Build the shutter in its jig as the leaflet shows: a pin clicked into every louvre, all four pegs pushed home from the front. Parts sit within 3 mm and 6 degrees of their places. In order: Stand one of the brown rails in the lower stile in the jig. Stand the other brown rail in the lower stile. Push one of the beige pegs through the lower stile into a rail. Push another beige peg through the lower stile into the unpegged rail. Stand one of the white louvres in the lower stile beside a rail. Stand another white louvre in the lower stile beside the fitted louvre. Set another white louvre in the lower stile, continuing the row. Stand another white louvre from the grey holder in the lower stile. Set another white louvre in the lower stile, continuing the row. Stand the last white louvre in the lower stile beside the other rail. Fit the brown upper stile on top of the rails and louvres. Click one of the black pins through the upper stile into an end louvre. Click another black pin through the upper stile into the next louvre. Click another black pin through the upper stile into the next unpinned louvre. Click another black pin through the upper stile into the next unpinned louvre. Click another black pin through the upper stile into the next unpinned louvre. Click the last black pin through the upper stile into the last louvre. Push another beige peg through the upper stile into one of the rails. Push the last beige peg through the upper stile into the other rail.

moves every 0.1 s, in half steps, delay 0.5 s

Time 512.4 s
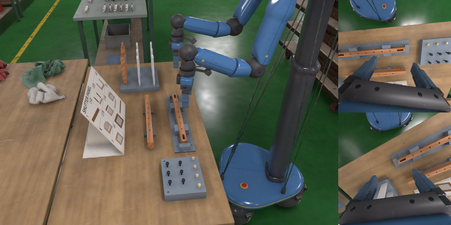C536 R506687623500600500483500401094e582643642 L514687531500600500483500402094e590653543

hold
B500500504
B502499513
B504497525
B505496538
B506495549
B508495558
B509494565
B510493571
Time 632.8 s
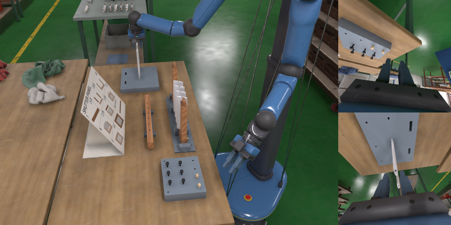C536 R445686680496591541401501488030e525640635 L550712448443575465552500414024e625654535

hold
hold
R500500500
hold
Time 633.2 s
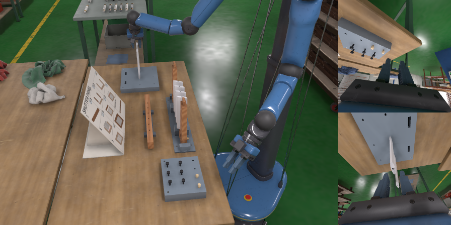C536 R444686682496591542401501490030e523639636 L550712448443575465552500415024e625654535

hold
R501508501
R501518501
R501530501
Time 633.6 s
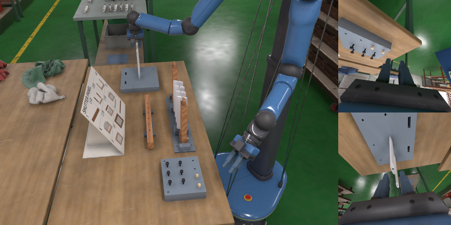C536 R444687682496591542401500490030e523639636 L550712448443575465552500415024e625654535

R501536501
R501532499
R501522499
hold
R500502500
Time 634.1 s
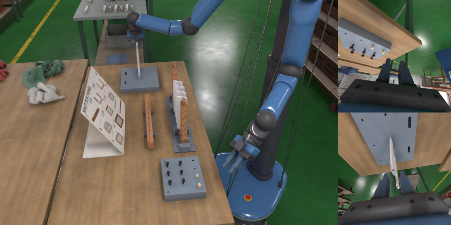C536 R444689682496591542401500490030e524639636 L550712448443575465552500415024e625654535

R500500500500500500470
hold
hold
hold
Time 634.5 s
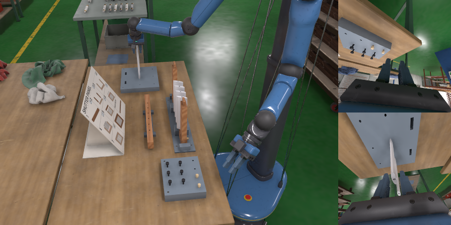C536 R445695682496591542401501490030e524639636 L550712448443575465552500415024e625654535

hold
hold
hold
hold
hold
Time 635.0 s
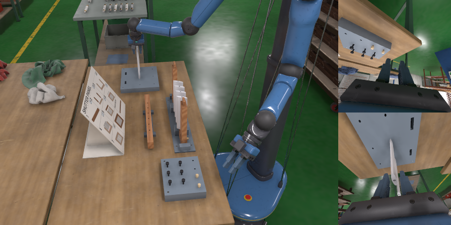C536 R445696682496591542401501490028e524639636 L550712448443575465552500415024e625654535

hold
R500488500
R501472499
R504452493500498500500
R512444480500494500500
R528458454500484500500
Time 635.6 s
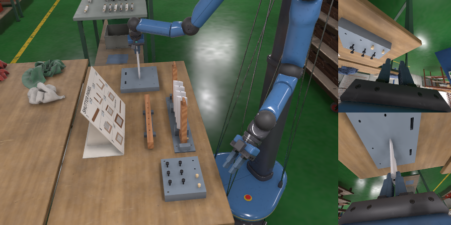C536 R445696682496591542401500490011e524639636 L550712448443575465552500415024e625654535

R543482429500476500500
R544494425500476500500
R540498432500478500500
R535500436500478500500
